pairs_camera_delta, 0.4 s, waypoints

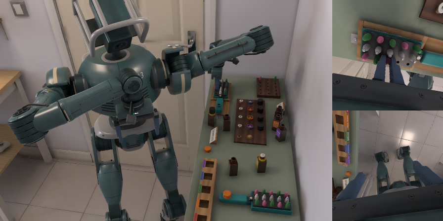R -89 78 1072, 8 79 61, -97 20 -14, 110. L 250 -121 1604, 8 78 62, -21 63 -75, 10. Base. Camera 952, -7 -79 -61

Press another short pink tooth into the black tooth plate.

R: position x=+2 y=-2 z=+0 rotation rx=-0.1 ry=-0.1 rz=+0.1 | L: position x=+1 y=+0 z=+0 rotation rx=-0.1 ry=+0.0 rz=+0.1 grip=+15 | base forward=+0 left=+1 turn_left=+0.0
